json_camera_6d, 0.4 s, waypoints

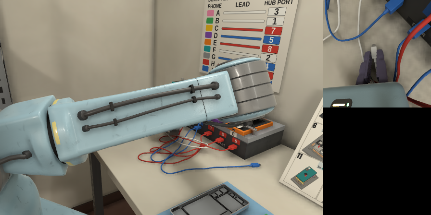R 36 82 883, -7 40 91, 100 1 7, 11. Base. Camera 1213, 3 -94 -34
{"arm": {"position": [0.036, 0.082, 0.883], "rotation": [-0.019, -0.917, 0.398, 0.997, 0.012, 0.075], "gripper": 0.011}, "base": [0.000, 0.000, 0.000]}

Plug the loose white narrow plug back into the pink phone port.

{"arm": {"position": [0.036, 0.068, 0.878], "rotation": [-0.025, -0.914, 0.406, 0.997, 0.005, 0.072], "gripper": 0.006}, "base": [0.000, 0.000, 0.000]}
